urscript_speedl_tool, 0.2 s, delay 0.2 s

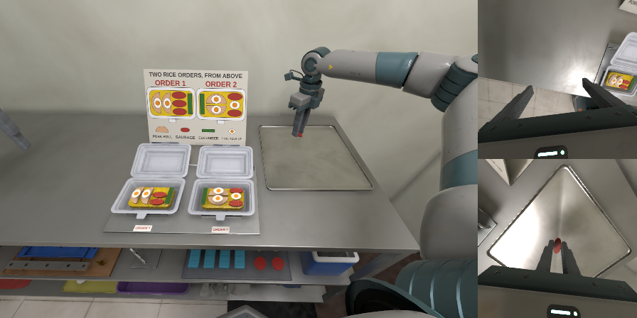R 235 439 614, 0 100 0, 79 -1 61, 20. L -595 295 337, 0 100 0, 95 0 33, 128. Base. Head -19 44. Camera 1348, 0 69 72, 100 0 0

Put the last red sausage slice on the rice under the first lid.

speedl(in_tool([0.078, -0.225, -0.043, -0.04, -0.01, -0.41]), a=5) # right
rq_move(216) # right
speedl(in_tool([0.000, 0.000, 0.000, 0.00, 0.00, 0.00]), a=5) # left
rq_move(0) # left
set_base([0.000, 0.000, 0.00])
set_head([0.00, 0.00])
